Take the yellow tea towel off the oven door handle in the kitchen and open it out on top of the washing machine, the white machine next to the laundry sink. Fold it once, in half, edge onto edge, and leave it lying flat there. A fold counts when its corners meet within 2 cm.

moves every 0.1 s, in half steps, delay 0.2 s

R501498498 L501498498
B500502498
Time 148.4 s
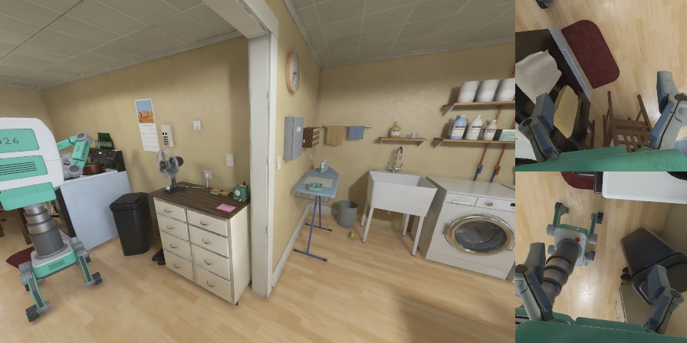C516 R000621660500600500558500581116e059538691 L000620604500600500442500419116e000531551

B501506494
B501511489
L498498493 B502517483
B503523477
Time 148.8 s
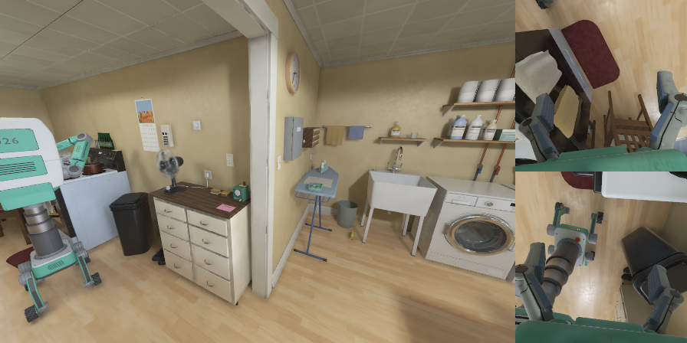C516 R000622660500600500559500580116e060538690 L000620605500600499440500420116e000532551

B504529472
B504534467
B505539461
B507543456
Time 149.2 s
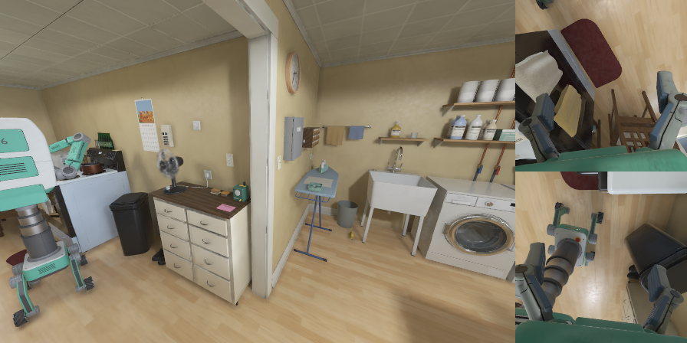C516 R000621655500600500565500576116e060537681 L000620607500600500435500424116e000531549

B508547452
B508551448
B508555444
B509559441
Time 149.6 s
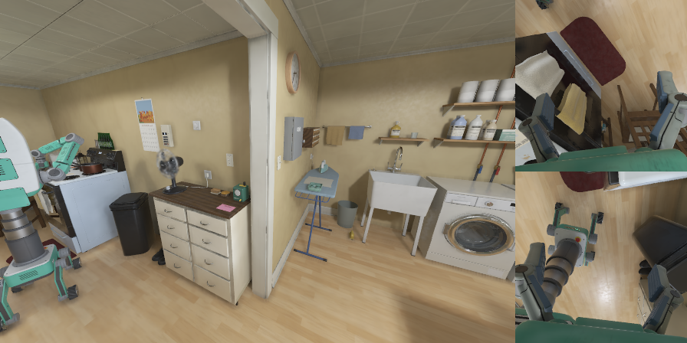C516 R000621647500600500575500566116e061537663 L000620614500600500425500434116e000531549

B510563438
R497496497 B511565435
B512567432
B512569430
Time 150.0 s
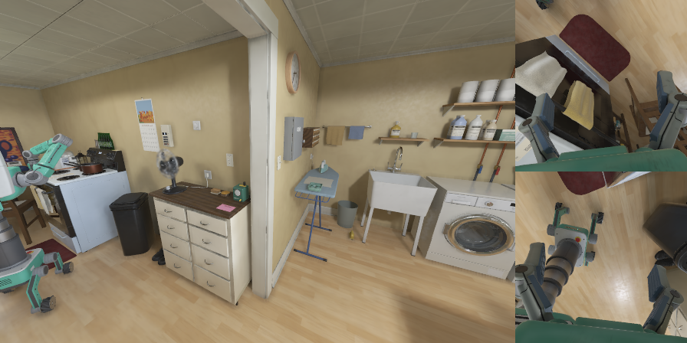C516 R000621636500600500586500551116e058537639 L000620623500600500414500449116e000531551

B512570429
B512570429
B513571428
B513572428
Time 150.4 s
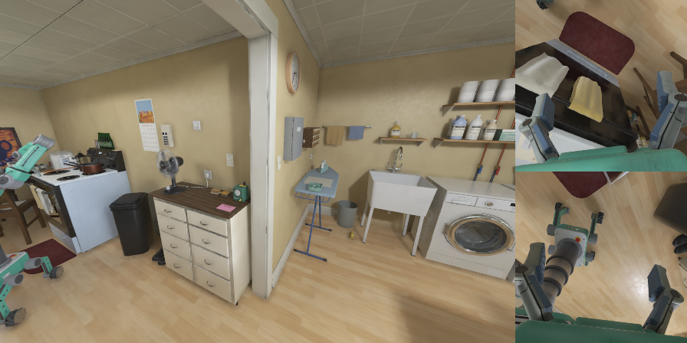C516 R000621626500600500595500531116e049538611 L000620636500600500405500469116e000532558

B512572428
B512571428
B512569430
B512567432
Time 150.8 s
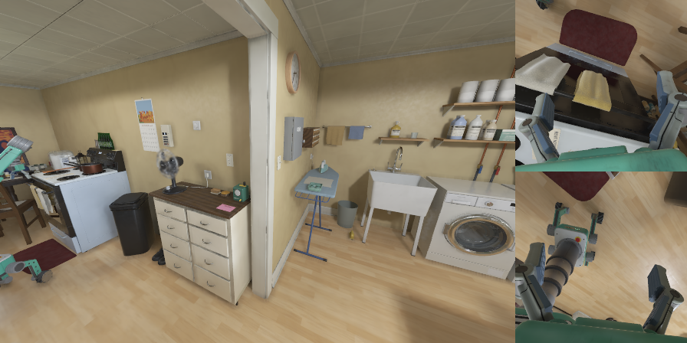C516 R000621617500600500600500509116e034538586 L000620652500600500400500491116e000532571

B511565435
B510562437
B509559440
B509556443
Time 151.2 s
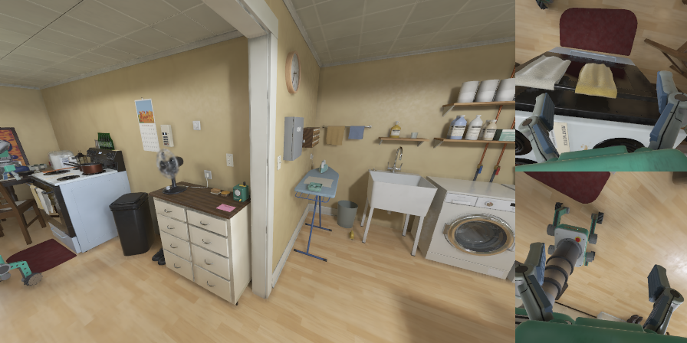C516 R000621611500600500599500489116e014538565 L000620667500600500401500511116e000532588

B509553447
B508548452
B506544456
B505539461
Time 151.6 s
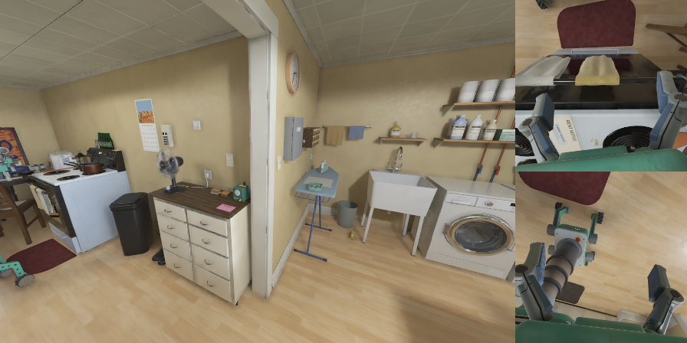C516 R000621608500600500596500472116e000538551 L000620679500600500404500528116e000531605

B505534465
B504529470
B503524476
B502518482
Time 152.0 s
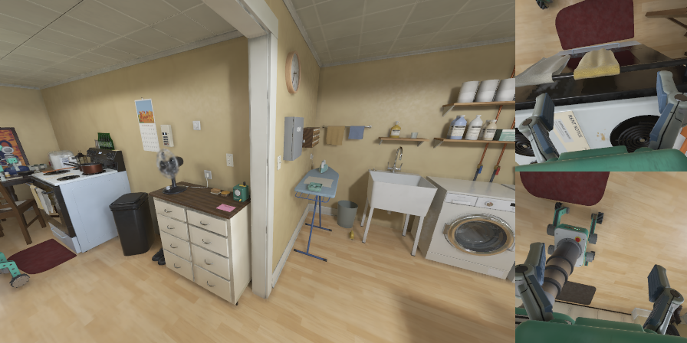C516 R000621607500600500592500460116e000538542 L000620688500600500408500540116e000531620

B502513488
B501507493
hold
hold
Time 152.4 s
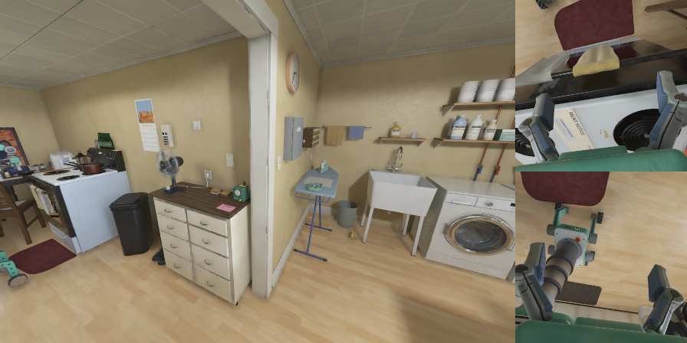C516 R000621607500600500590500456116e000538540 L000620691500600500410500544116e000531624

hold
hold
hold
hold
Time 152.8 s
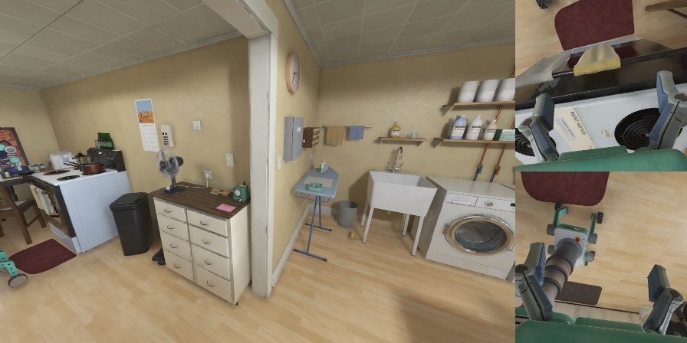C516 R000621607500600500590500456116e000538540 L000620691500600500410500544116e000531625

hold
hold
hold
R498506499e500510504 L498506499e502512505
R498520499e500526504 L498522499e502528505
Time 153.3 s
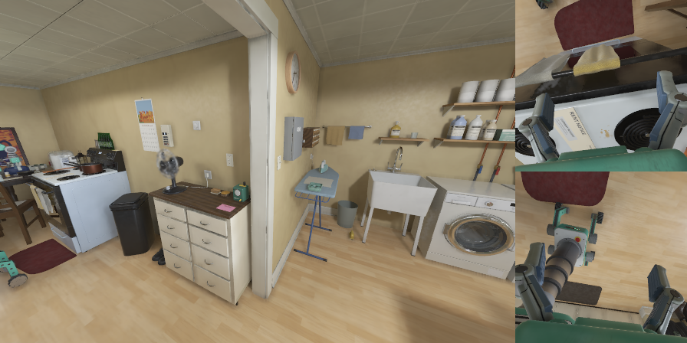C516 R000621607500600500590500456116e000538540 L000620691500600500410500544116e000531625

R498536499e500540504 L496538499e502542505
R498546499e500544506 L496546499e504548506
R497550497e502544507 L498548499e503548508
R497542497e502544505 L499542497e504546506
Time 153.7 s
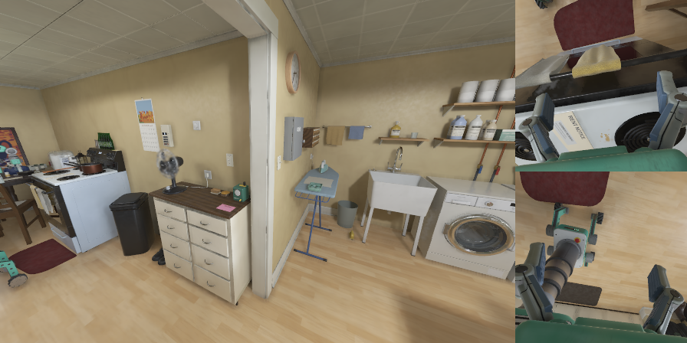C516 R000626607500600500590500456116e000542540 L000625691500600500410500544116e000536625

R498536499e500542504 L499538497e502544505
R498532499e499540502 L499532497e501542503
R498522499e501540498 L498522499e500540500
hold
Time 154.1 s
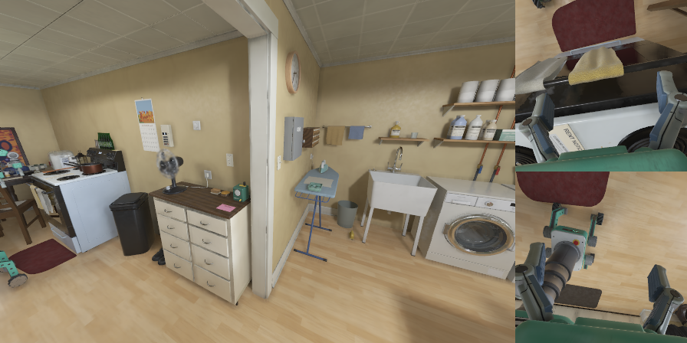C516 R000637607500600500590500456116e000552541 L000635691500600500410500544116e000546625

hold
hold
hold
hold
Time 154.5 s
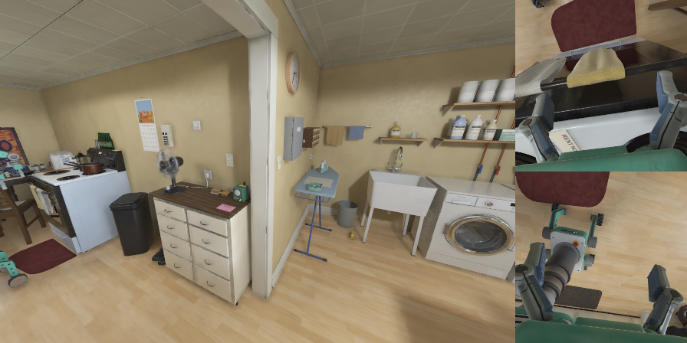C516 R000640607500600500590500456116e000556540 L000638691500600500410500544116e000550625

L489508496504504495495
L479518494508506490485
L464530493513510483500
L454542491515516478474
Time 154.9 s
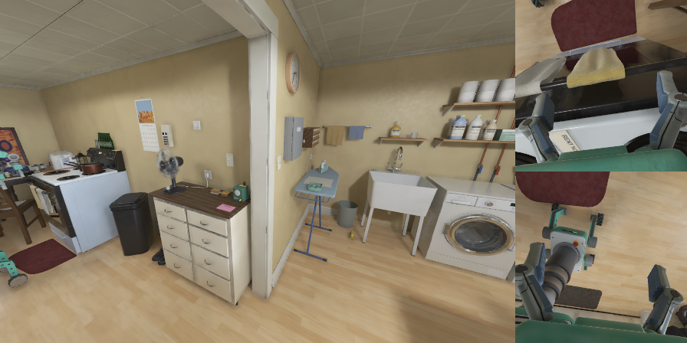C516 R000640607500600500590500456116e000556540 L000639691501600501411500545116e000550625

L450546490518518475500
L448548491520516476478
L449548489520516476500
L449548489519518473489
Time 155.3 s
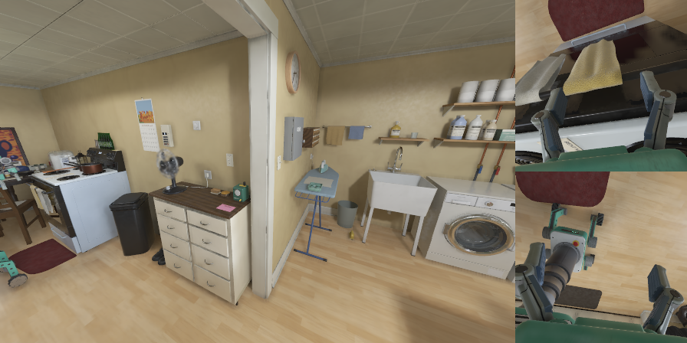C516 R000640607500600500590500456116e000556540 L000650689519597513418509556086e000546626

R498498499 L450548490519518473500
L449548489520516476489
L450546490520516476500
L451546488518518475489
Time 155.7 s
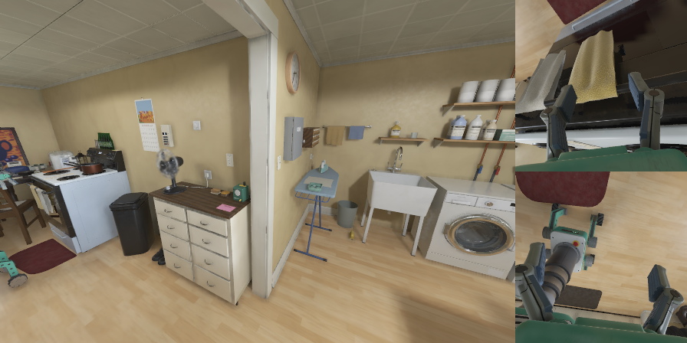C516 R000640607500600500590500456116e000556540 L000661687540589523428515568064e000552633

L451548488518518475500
L452550490520516476495
L462558494520516476500
L477564500517516477500
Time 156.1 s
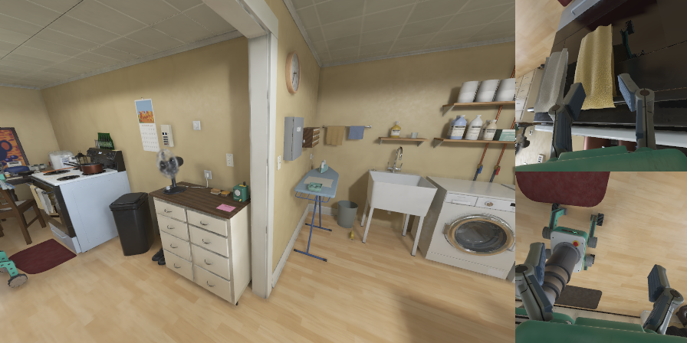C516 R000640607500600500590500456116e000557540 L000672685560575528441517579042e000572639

L489558507513512482500
L499546508509508486500
L503538508508508490500
L506540507508508490500
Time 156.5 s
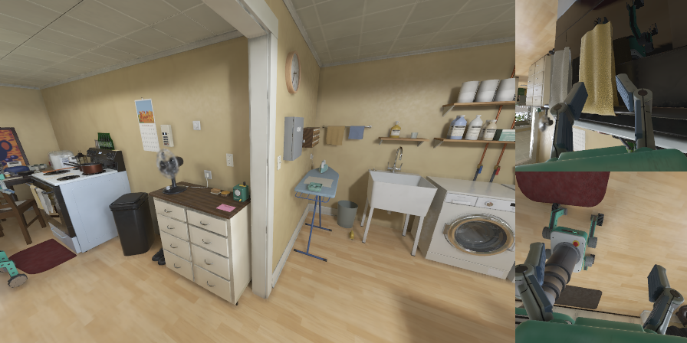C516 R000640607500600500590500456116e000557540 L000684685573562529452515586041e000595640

L504534506508506490500
L503524503505504493500
L501514503504502495500
L499510502504502495500
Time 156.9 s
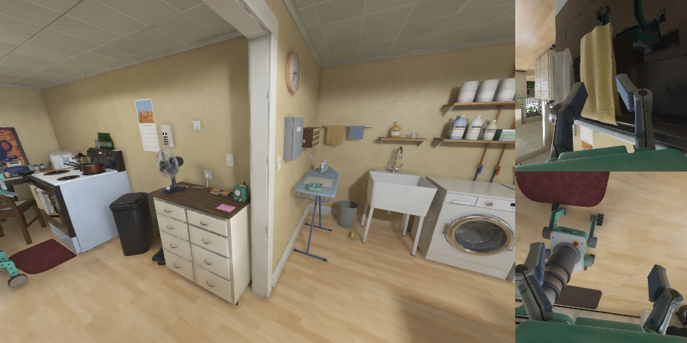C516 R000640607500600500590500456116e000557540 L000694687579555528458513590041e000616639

L502510501
L503512499501502496500
L501510503504502495500
L497512501503502497500
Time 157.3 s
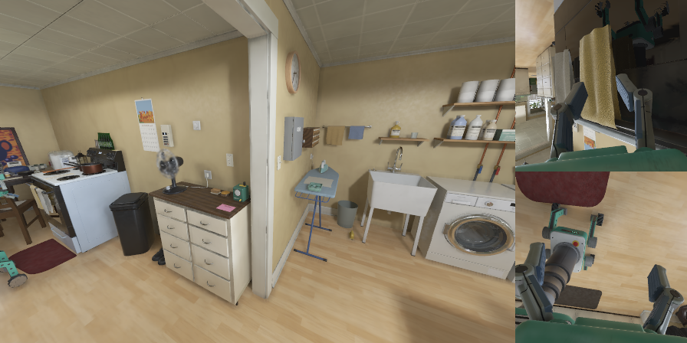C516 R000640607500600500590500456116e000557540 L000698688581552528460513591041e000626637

L502510501503504497500
L504510501504504495500
L502514501504502495500
L501512503503502497500
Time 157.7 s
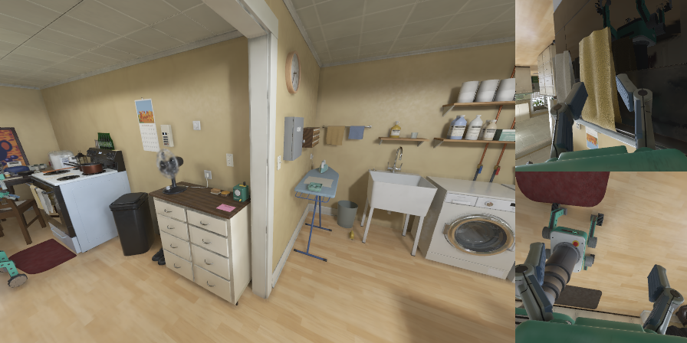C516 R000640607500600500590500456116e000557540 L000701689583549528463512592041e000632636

L503512503503502497500
L504524506505504493500
L503540508508508490500e513546505
L505546510511508487500e519554507
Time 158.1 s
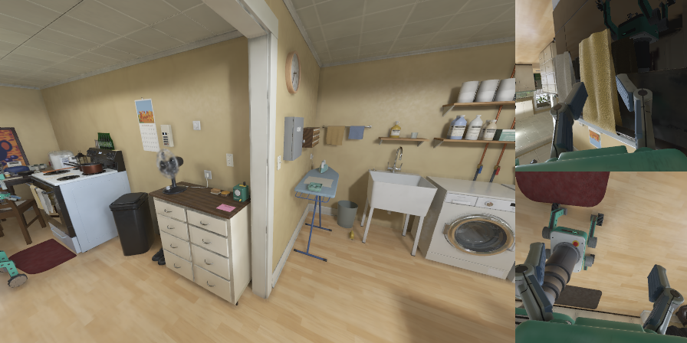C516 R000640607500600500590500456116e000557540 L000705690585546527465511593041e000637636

L506548513511508487500
L505564515513510483500
L506580519516514480500
L505576515513512482500
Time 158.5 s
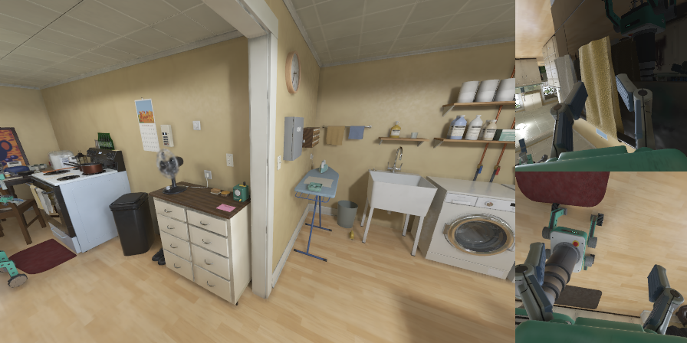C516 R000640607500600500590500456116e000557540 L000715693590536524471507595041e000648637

L505552510511508487500
L503526503507504494500
hold
hold
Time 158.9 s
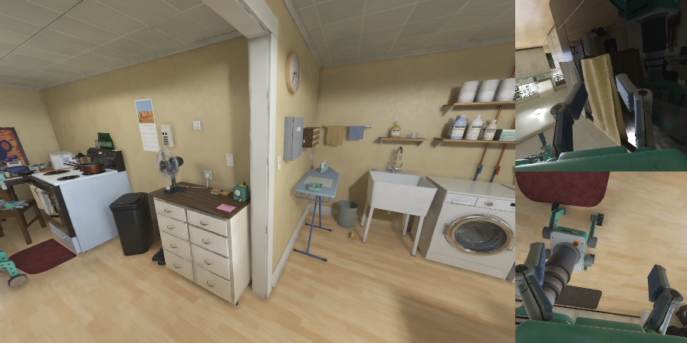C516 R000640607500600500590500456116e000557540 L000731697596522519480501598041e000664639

hold
hold
hold
L501492498
hold
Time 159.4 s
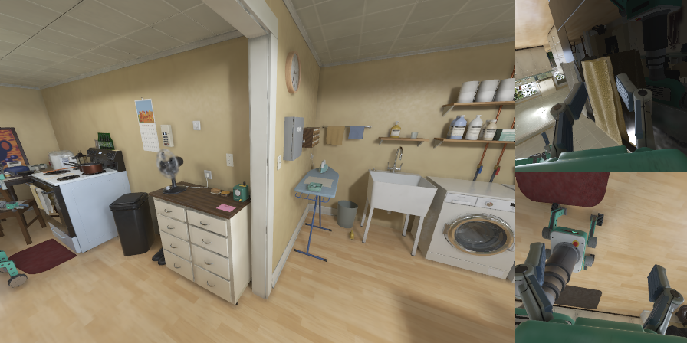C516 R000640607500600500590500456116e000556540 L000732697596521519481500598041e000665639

hold
hold
L509496504501504498500
L518498509500510496500
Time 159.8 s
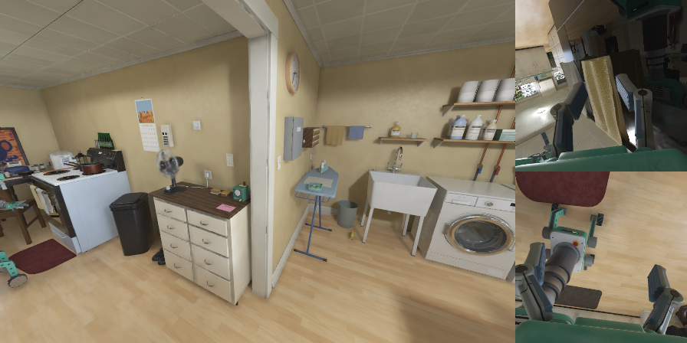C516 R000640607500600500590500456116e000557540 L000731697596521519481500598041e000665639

L528502515500516494500
L535504522502520490500
L540504524500522489500
L542504525500524489500
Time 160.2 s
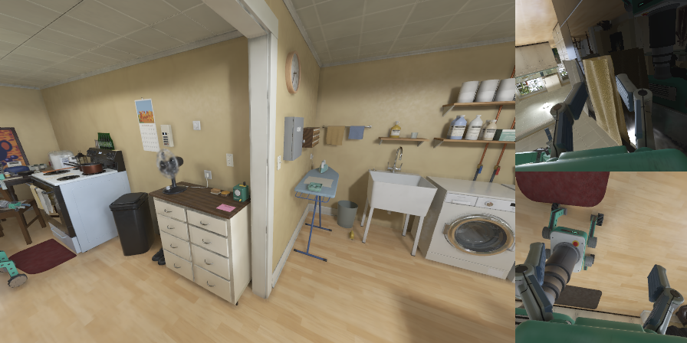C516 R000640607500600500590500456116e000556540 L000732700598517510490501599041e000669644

L542502525502524490500
L541502522502522490500
L532500517500516494500
L520500510500510496500
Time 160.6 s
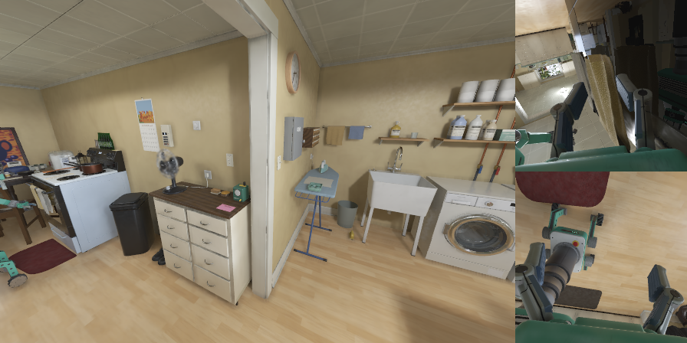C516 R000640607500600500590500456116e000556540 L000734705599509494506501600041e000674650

L509498504501506498500
hold
hold
L499496497
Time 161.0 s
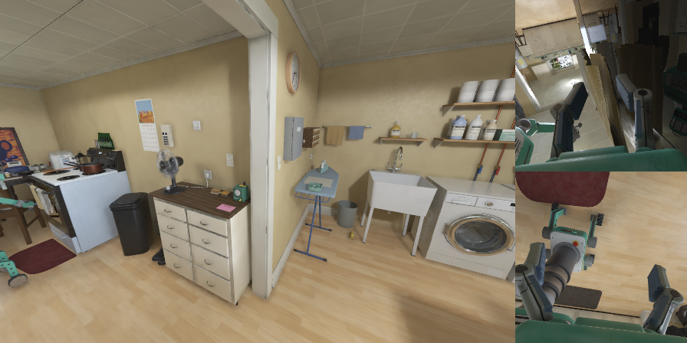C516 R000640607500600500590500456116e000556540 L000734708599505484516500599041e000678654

hold
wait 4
L507494494500502500496
L515494489500506500490
L527492485500510500500
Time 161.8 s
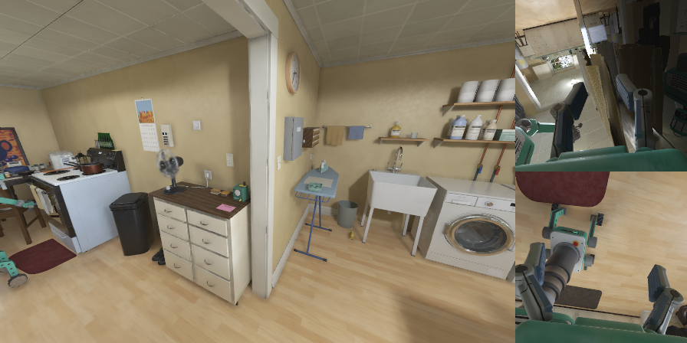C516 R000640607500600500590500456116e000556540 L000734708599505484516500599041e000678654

L534492483500512500488
L532492482500510500500
L530494484500506500500
L527496487502504501500
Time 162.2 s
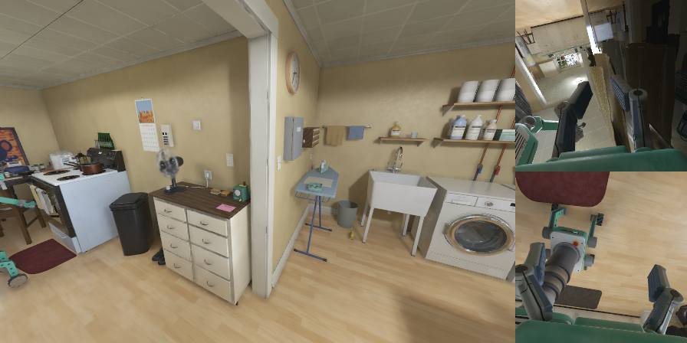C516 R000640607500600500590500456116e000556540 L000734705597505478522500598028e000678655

L527496487
L521496489500500500500
L514496492
hold
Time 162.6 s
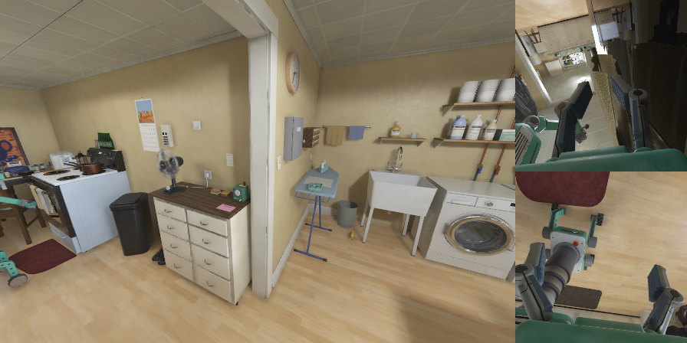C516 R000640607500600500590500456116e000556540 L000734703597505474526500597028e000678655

hold
hold
hold
hold
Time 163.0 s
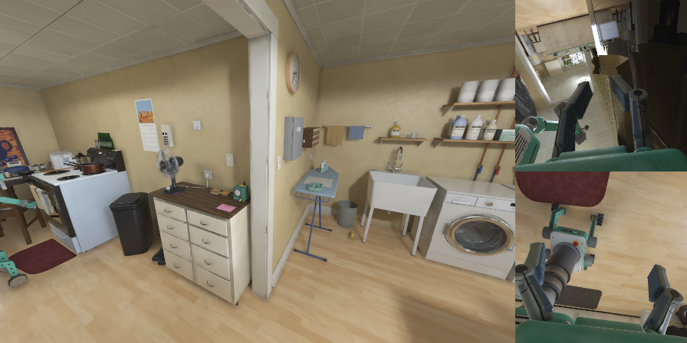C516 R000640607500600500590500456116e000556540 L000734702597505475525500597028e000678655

hold
hold
hold
hold
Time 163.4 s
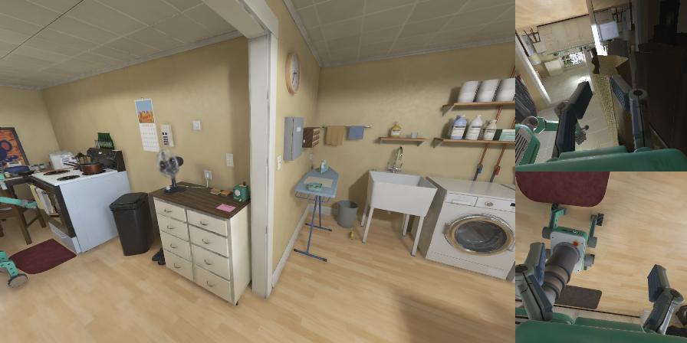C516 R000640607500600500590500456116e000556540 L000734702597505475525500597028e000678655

hold
hold
hold
hold
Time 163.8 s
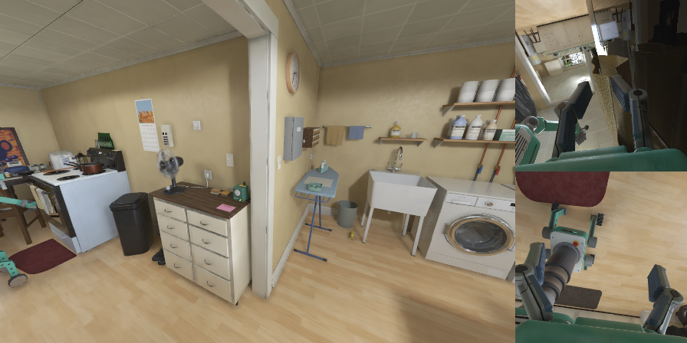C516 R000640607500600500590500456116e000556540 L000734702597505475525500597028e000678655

hold
L501496498500500500472
hold
hold
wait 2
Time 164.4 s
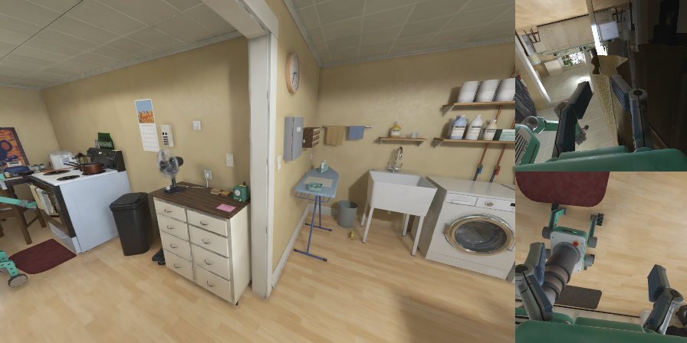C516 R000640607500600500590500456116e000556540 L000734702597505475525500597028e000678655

hold
R499498497502502501481 L498492495502500501500
R492496499502504505500 L494484487507500503500
R483492504503508510460 L489472479516500504500
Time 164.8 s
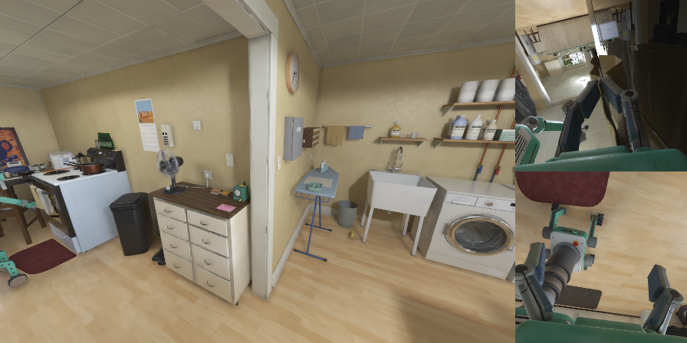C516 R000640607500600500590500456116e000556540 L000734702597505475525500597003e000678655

R473488509507512515460 L482456469526500506500
R466486511508516518460 L477444464531500508500e400454492
R464486510507518520476 L475438458532500510500
R465486512507520520500 L477438459533502508500
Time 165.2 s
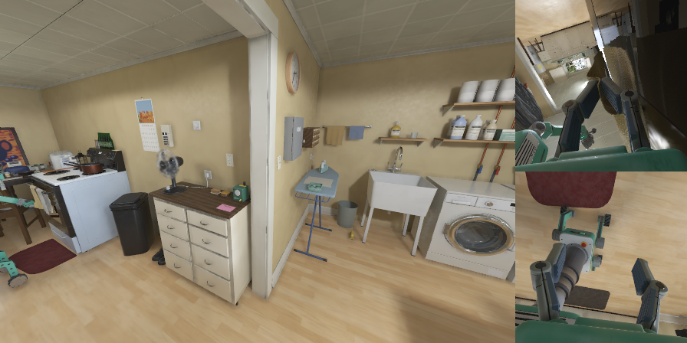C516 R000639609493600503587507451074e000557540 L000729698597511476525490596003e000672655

R466486515507520522500 L483436466535502509500
R466484515507520522500 L488432474535500509500
R469484514504520523500 L496428483533500508500
R470482512504520523500e513512505 L500426489533502508500
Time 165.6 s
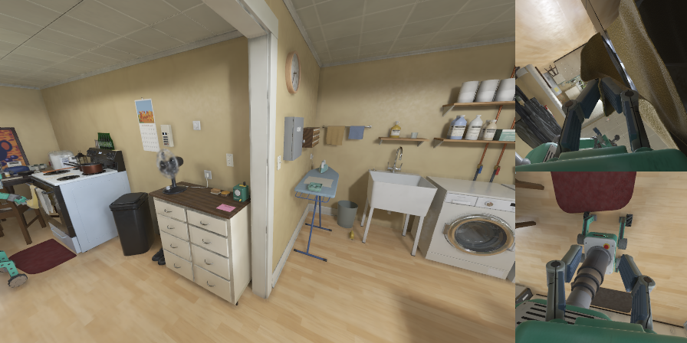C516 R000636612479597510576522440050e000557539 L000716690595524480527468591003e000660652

R471482515505520521500 L503426493533502508500
R471484515505520521500 L503424493533500508500
R469484514504520523500 L501426492533500508500
R469482514504522523500 L501426492535502509500
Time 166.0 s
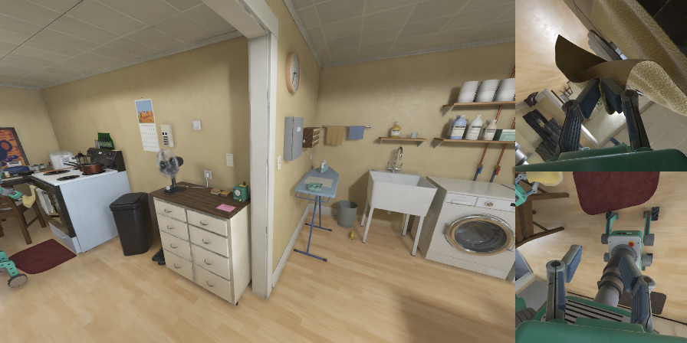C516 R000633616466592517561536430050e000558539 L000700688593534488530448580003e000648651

R471480515504522523500 L503426493535502509500
R471480515503520520500 L503426493533500508500
R473480515502522522500 L503426493532500510500e484460492
R475480516502522522500 L503426493532500510500
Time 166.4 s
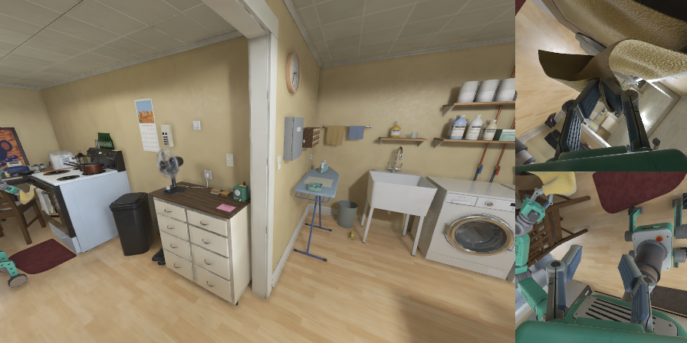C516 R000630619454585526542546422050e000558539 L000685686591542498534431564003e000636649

R479480516500522522500 L503426493533500508500
R477478515500522523500 L503424493535500509500
R477478515500522523500 L501424492535500509500
R477480515500522522500 L504426491532500510500
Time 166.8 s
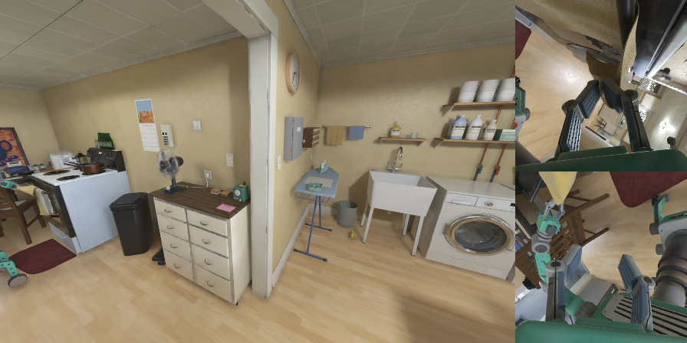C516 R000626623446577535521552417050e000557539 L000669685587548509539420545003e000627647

R478478517502522522500 L505426491532500510500
R479478516502522522500 L505426493534502511500
R482480514500522522500 L508422497533502515500
R484480515500522522500 L513420499530500518500
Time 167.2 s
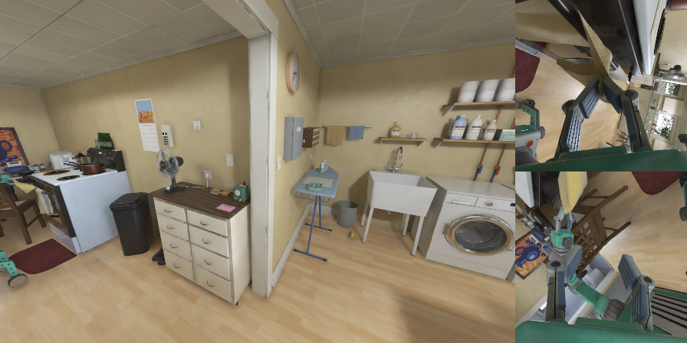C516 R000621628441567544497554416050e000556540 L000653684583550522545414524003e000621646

R487480517500524523500 L518418498526500521500e531466525
R490480515498524523500 L519416501526500523500
R488478515498522523500 L517416500528500523500
R487478517500522522500 L517418500528500521500
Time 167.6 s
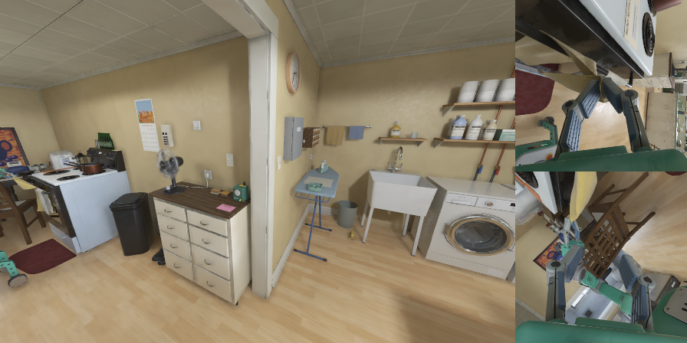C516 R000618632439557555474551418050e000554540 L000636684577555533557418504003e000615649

R487478517500522522500 L517418500528500521500
R486478514500522522500 L517416500528500523500e547448518
R488478515500522523500 L516416502528500523500
R490480515500522523500 L518418503526500523500
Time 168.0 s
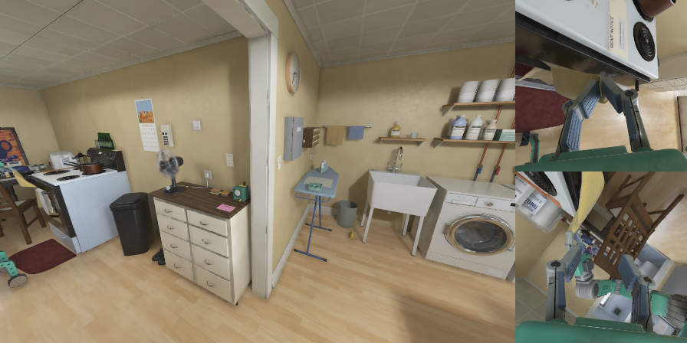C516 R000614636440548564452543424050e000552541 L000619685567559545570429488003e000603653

R492482514500524522500 L519418501526498521500
R493482512501524520500e467482507 L518416498528498521500
R495482513500522522500e469486508 L515416499528500521500e548446497
R497482514500522522500e473490509 L516416502528500523500e547450494
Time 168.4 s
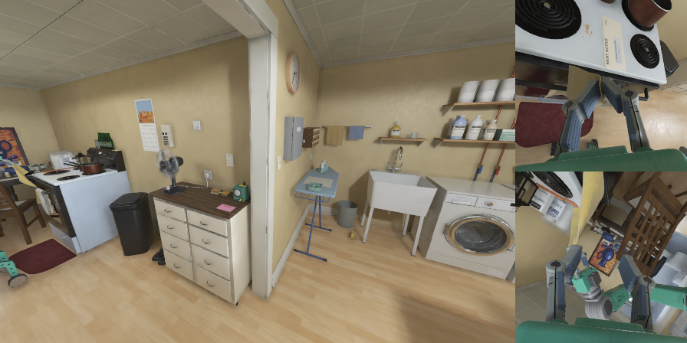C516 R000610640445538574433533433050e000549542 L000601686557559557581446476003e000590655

R499482513500522522500 L518418503528500523500e548448491
R498482512500522522500 L517416500528500521500e546448485
R498482512501524520500 L518414498528500521500e545450483
R498482512501524520500 L515416499526500521500e544454480
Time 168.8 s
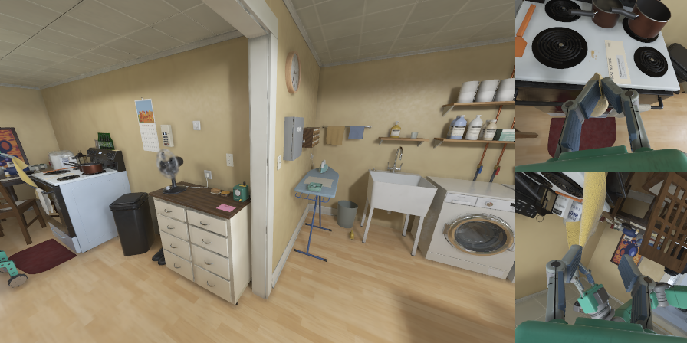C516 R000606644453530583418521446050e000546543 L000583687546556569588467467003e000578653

R498480512502522522500e485500518 L515418499528500521500e542456480
R498484510501520520500e498508523 L515426499524500520500e538464480
R499488508499514513500e501508520 L513444501518500515500e529474485
R499492504502508507500e501506515 L507464498512500509500
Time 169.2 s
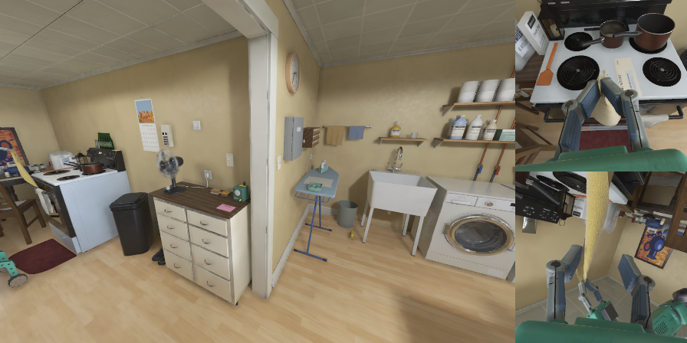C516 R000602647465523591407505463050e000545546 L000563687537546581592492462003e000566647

R500494500500504504500e501504509 L503482497507500503500
Re502502505
hold
hold
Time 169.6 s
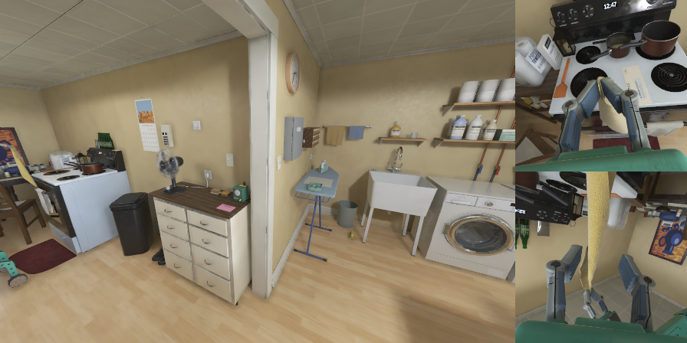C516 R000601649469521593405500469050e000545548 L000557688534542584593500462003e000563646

hold
hold
R500496494
R500494494 L501498496
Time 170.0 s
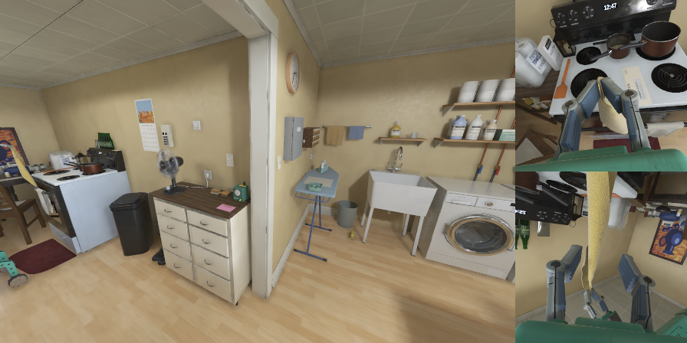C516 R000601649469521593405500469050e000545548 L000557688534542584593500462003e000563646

hold
hold
hold
R501496496 L501494496
